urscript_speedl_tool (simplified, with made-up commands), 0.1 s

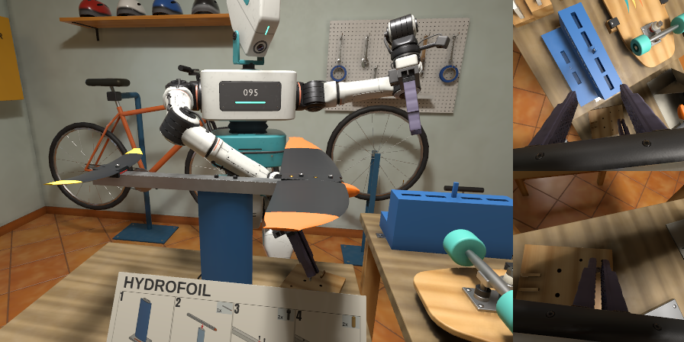R 153 488 739, 40 81 -42, -59 -12 -80, 9. L 403 108 791, 11 94 -33, -47 -25 -85, 72. Base. Camera 588, 0 27 96, 100 -1 0

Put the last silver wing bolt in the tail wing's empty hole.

right: speedl(in_tool([-0.154, 0.179, -0.149, -0.33, -0.12, -0.47]), a=5)
right: rq_move(254)
left: speedl(in_tool([0.000, 0.000, 0.000, 0.00, 0.00, 0.00]), a=5)
left: rq_move(113)
set_base([0.000, 0.000, 0.00])
